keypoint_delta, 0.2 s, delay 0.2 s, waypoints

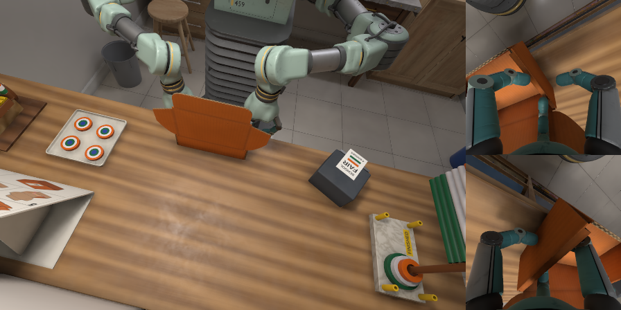R -83 616 451, 19 98 -9, 96 -20 -18, 7, tips 0 -18 130, 1 4 129, -10 5 128. L 125 567 405, -2 100 -4, 98 1 -17, 45, tips 0 30 132, 27 -15 132, -27 -16 133. Base. Camera 633, 9 87 49, 99 -11 0

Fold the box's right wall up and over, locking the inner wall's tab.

R497501499508499499499501500t500516490i480486480m517491486 L501512502512500495493502498t500500500i513495508m500498501 B500501500
